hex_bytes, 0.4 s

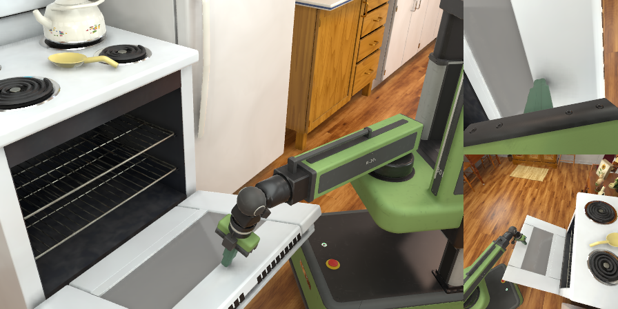R -4 963 997, -23 96 18, 76 29 -58, 0. Camera 1451, 1 52 85, 100 -1 0

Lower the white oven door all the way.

80289A9E8800800800F92
